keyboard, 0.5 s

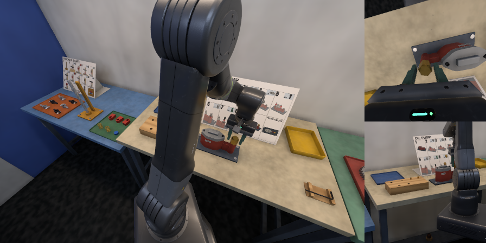R 244 512 411, 0 100 1, -86 0 52, 44. Camera 1477, 0 69 72, 100 0 0

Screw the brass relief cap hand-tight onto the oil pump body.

> q58
